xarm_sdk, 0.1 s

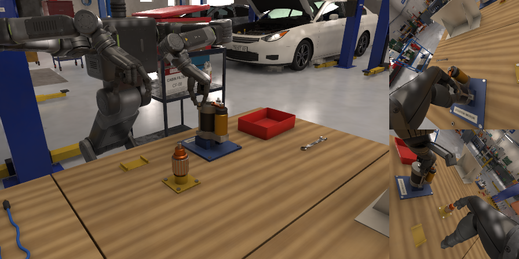R 404 -245 1081, 0 0 -100, 86 50 0, 93, tips 15 -7 124, 23 101 125, 6 101 126, -10 40 66, -21 39 60. L 457 4 995, 0 -1 -100, -85 -53 1, 1, tips 15 -35 124, 17 -58 126, 7 -45 63, -10 -43 56, -22 -42 51. Base. Camera 1148 -737 1312, -64 66 -39, 72 69 -2
right.set_servo_cartesian([403.6, -244.8, 1080.7, -179.9, -0.2, 120.2])
right.set_gripper_position(827)
right.move_thumb(15.0, -7.2, 124.5)
right.move_index(23.4, 101.2, 125.2)
right.move_middle(6.0, 101.0, 125.6)
right.move_ring(-9.8, 40.4, 66.1)
right.move_little(-21.3, 39.1, 59.7)
left.set_servo_cartesian([457.3, 3.8, 995.4, 179.6, -0.2, -58.3])
left.set_gripper_position(12)
left.move_thumb(15.0, -35.3, 124.4)
left.move_index(16.9, -57.9, 125.6)
left.move_middle(6.6, -45.5, 62.5)
left.move_ring(-9.9, -42.9, 55.9)
left.move_little(-21.8, -41.7, 50.5)
base.move(0.0, 0.0, 0.0)

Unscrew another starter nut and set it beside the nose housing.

right.set_servo_cartesian([403.4, -244.9, 1080.8, -179.9, -0.3, 120.2])
right.set_gripper_position(825)
right.move_thumb(15.0, -7.6, 123.8)
right.move_index(23.4, 101.4, 125.2)
right.move_middle(6.0, 100.6, 125.6)
right.move_ring(-10.1, 40.3, 66.6)
right.move_little(-21.0, 39.1, 60.2)
left.set_servo_cartesian([456.1, 3.2, 996.4, 180.1, 0.5, -29.3])
left.set_gripper_position(0)
left.move_thumb(18.3, -48.7, 120.1)
left.move_index(18.0, -43.2, 120.5)
left.move_middle(6.5, -44.7, 63.2)
left.move_ring(-10.0, -43.2, 55.7)
left.move_little(-21.4, -41.7, 50.4)
base.move(-0.1, 0.0, 0.0)
